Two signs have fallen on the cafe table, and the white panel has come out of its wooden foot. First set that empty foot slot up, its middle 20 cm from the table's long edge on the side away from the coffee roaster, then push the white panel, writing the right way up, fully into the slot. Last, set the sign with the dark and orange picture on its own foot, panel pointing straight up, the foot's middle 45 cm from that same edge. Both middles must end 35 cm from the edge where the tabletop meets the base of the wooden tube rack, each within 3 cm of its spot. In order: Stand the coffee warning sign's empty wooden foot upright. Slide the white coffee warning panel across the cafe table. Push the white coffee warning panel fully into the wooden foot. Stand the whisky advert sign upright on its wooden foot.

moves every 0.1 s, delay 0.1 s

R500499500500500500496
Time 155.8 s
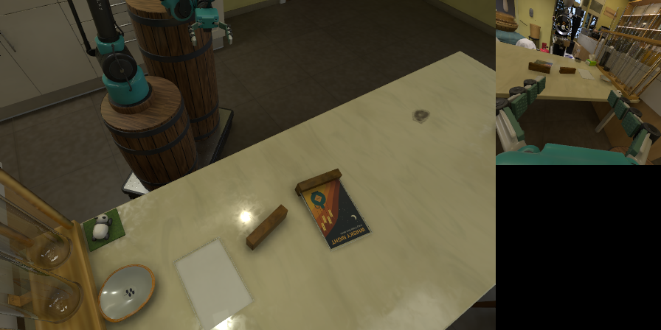C555 R471641480523515404404490476116

R504503488502503499500
R510509469505506498492
R515513456507509497500
R516514453508509497489
R517514453508509497500
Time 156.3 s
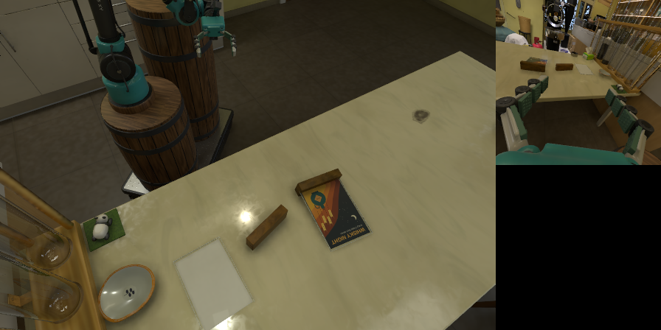C555 R476646466513521403401494485106

R516513453508509496496
R516513454508509496500
R516514454508509497496
R516514453508509497500
R516514453508509496495
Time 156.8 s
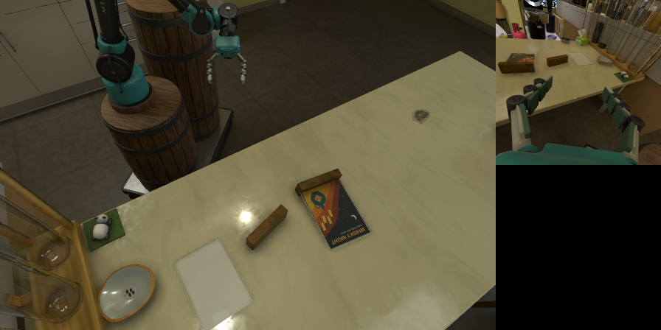C555 R485654440498535406400501503097

R516513454508509496500
R517513454508509496496
R516513453508509496500
R516514453508509497496
R516513453508509497500
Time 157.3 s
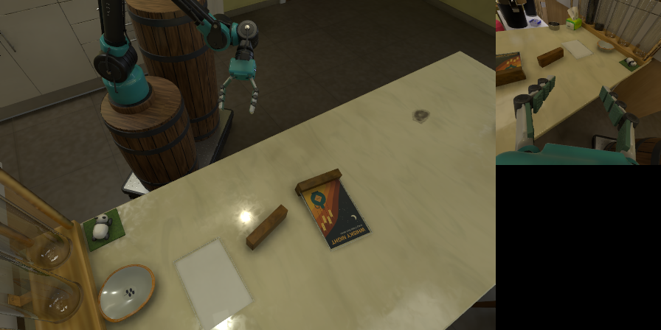C555 R494662415484549414402505521088

R516513454508509496495
R516513454507509496500
R517513453507509496496
R517513453508509496500
R516513454508509496496
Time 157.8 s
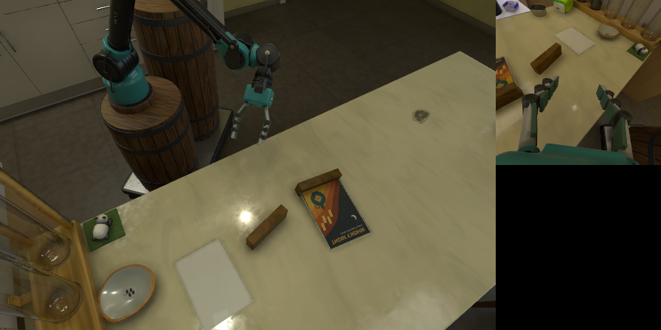C555 R504670389473562427408507539078

R516513454507509497500
R516513454507509497496
R516513454508509496500
R516513453508509496496
R517513453507509496500
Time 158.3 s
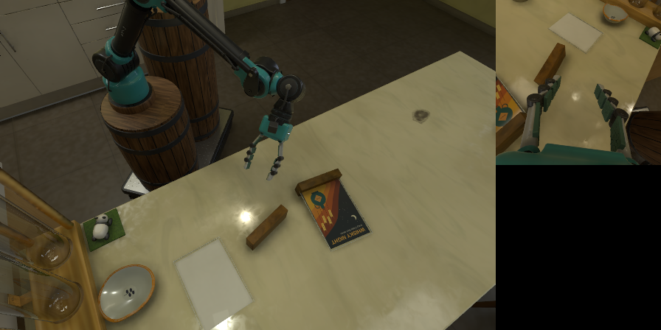C555 R513678364465574443417504556069

R517513454507509496495
R516513454507509496500
R516513454507509496500
R512509467505506497500
R505503486
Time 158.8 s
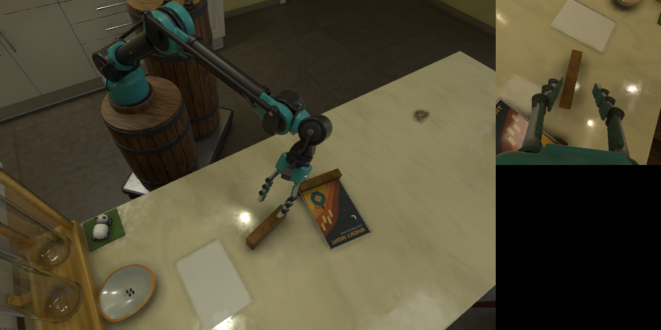C555 R522686339461583461429500570062

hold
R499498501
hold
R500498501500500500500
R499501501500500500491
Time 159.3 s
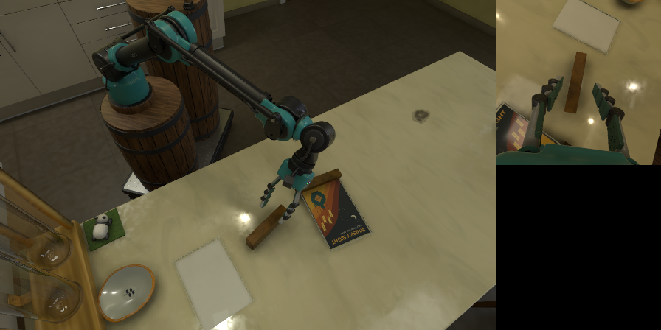C555 R523686337462584461429500570062

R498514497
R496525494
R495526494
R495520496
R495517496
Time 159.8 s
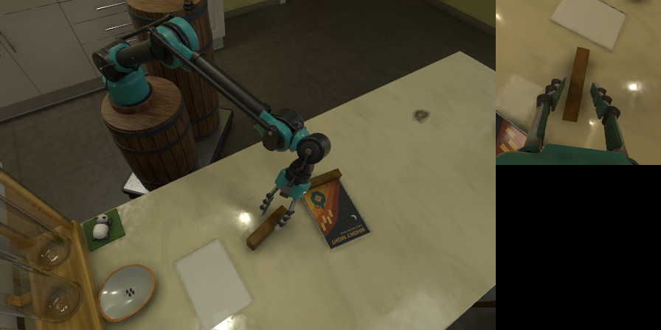C555 R521696335462584461429500570053

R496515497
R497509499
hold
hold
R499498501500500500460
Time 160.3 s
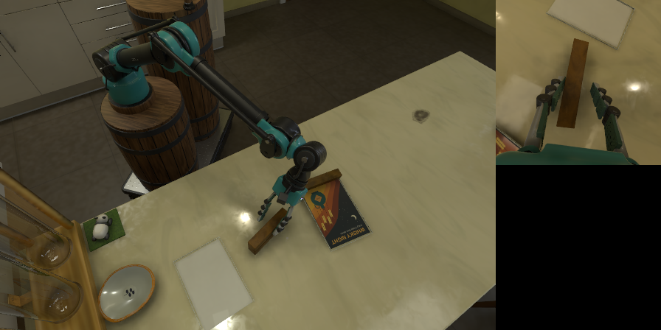C555 R520702334462584461429500570053

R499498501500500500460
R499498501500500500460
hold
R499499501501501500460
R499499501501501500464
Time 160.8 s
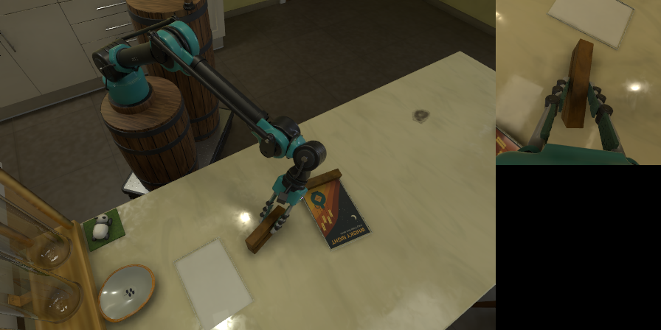C555 R520702334462584461429501570031

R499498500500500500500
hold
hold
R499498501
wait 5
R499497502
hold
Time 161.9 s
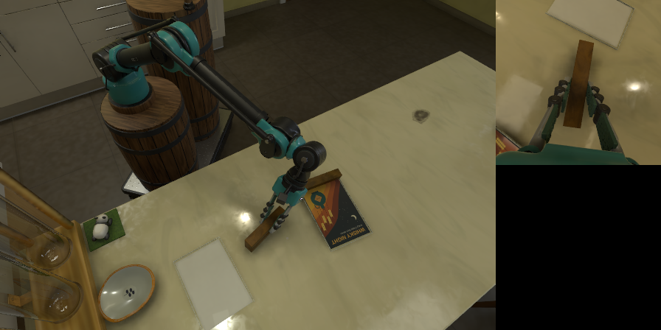C555 R520702334462584461429500570029

hold
hold
R494477501498502499500
R488459502496504498500
R477467504492507496500
R468488504488510495500
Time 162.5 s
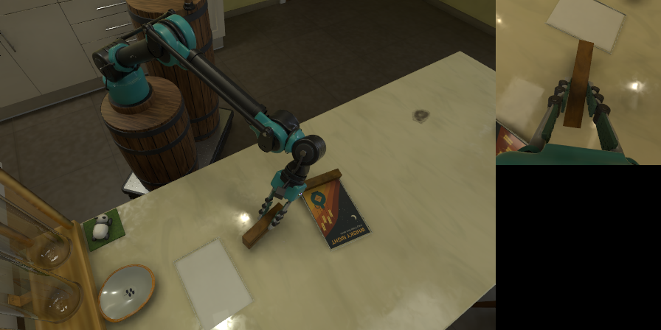C555 R518693334462584460431503572029

R463499504486511494500
R463500505487512493500
R463500506487512493500
R463500506487512493500
R463500505487512494500
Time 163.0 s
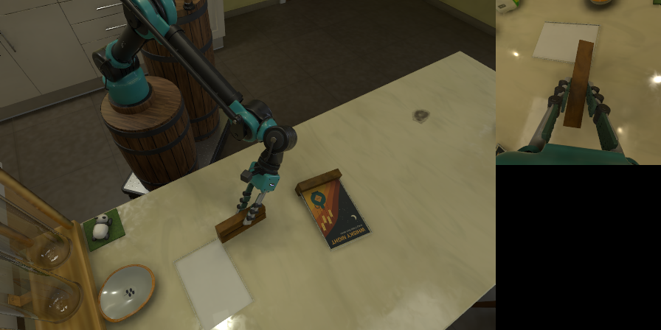C555 R499692336463577449449529581029

R463500504487512494500
R463500505487512494500
R463500505487512493500
R464500505487512493500
R465503505488511494500
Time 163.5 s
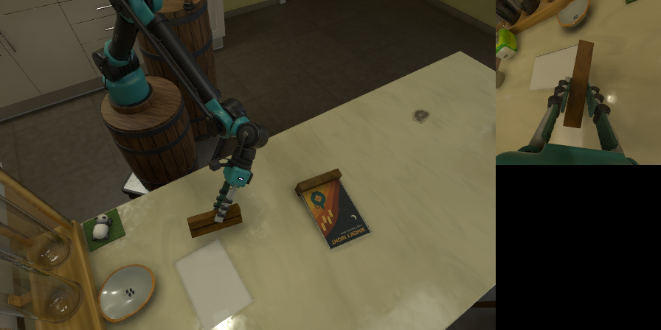C555 R479693338460569439472554579029

R473513504491508496500
R484521503494506498500
R494516502497503499500
hold
hold
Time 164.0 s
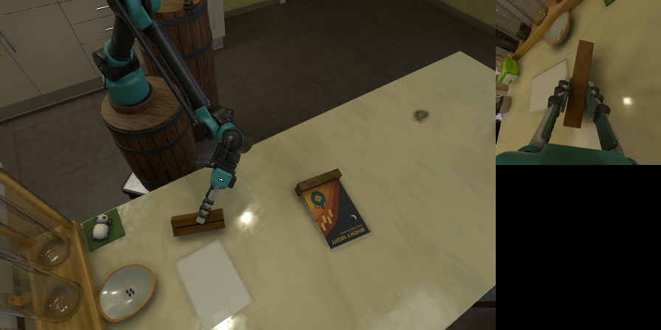C555 R467700340457562435486567573029

hold
R501501500
R504504500
R505504500
R505504500500500500531
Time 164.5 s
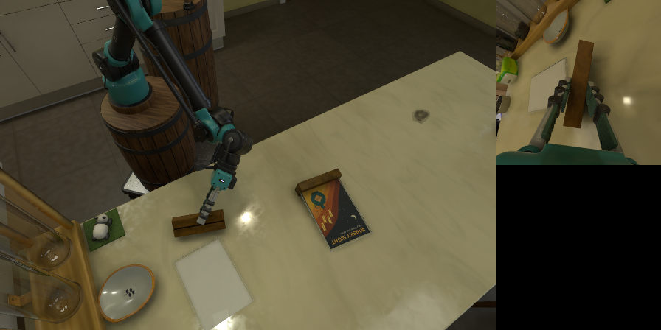C555 R468701339457562435486567573029

hold
hold
hold
hold
hold
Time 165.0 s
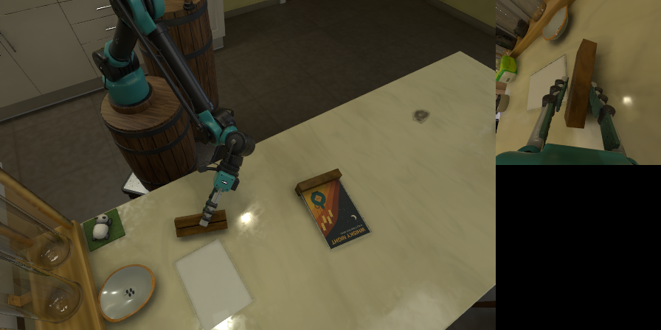C555 R470703339457562435486567573048

hold
hold
hold
R498498506
R497498512
R497498516
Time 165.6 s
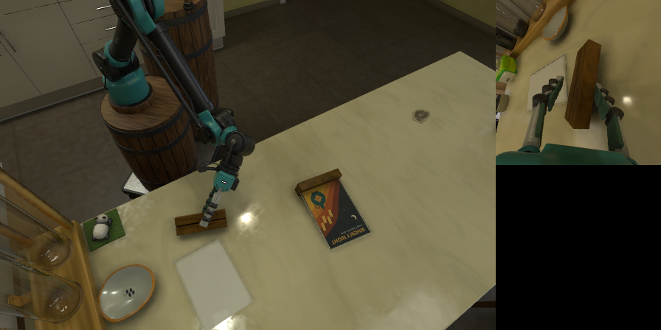C555 R470703340457562435486567573060

R497499516
R497498516
R497498514
R498499509
hold
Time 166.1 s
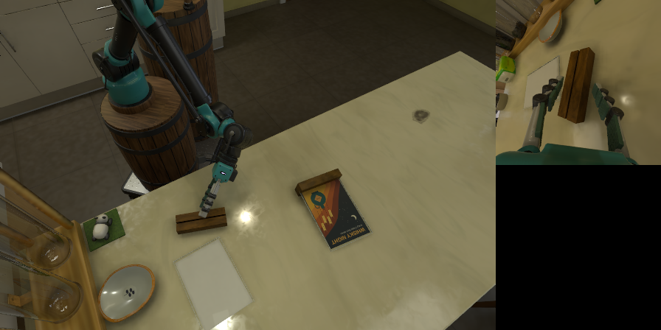C555 R468703348457562435486567573060

hold
hold
R499475504
R498455506500501498500
R499459498502502493500
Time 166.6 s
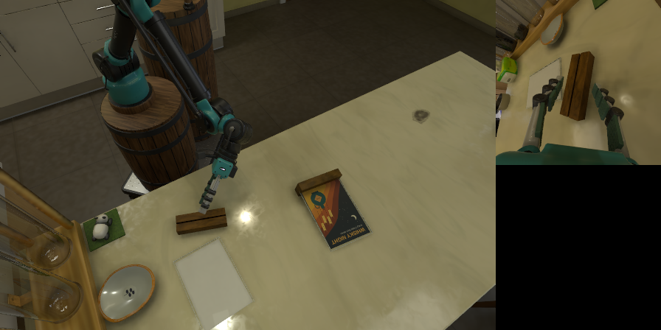C555 R468696349457562435487567573060

R502474484504503487500
R503488475504504484500
R504497473504505483503
R504501471504505482500
R504502471505504482504
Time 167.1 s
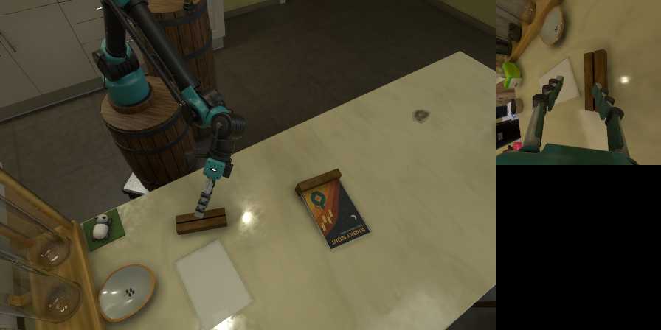C555 R470688339470576443509562578060

R504502471505504482500
R504501471504504482500
R504501471504504481500
R504501472504504481500
R505501472505505482500
